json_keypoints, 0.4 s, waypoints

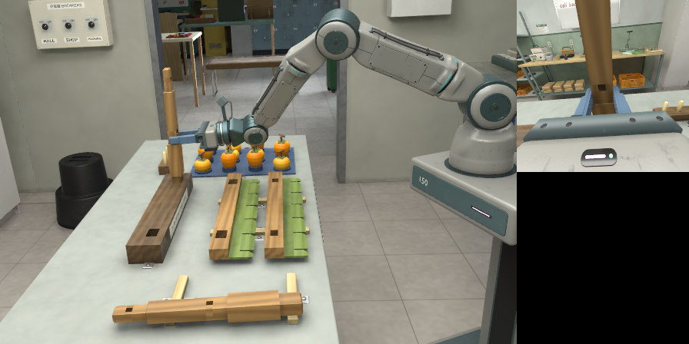R 718 -439 169, 92 -38 -7, -38 -92 0, 35. Base. Camera 954 916 581, -31 -88 -36, -94 35 -5
{"arm": {"points": [607.0, -392.7, 178.1, 728.0, -413.3, 169.1, 707.1, -463.7, 169.2]}, "base": [0.0, 0.0, 0.000]}

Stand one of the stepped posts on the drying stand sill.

{"arm": {"points": [609.1, -392.3, 150.3, 727.8, -417.4, 137.0, 710.7, -458.6, 137.0]}}
